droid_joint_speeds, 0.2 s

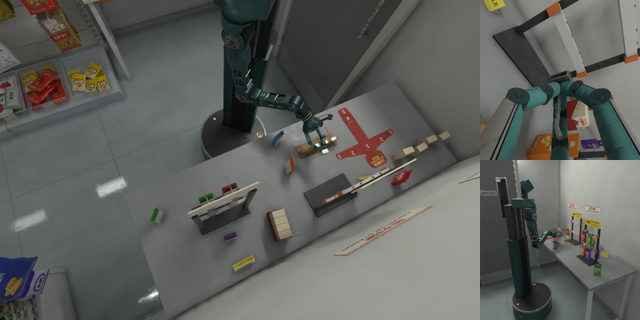R joints -84 5 110 -5 -54 74, 244 506 148, 74 65 -16, 61 -56 56, 0, tips 0 -8 152, 7 4 152, -7 4 152. Torso joints 670. Base. Camera 846 229 1226, -35 -6 -94, -34 94 7

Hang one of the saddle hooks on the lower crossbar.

[0.24, 0.69, -0.52, 0.34, -0.40, -0.20, 1.00, 0.000, 0.000, 0.000, 0.000, 0.000, 0.000, 0.000, 0.000, 0.000, 0.000, 0.000, 0.000, 0.00]
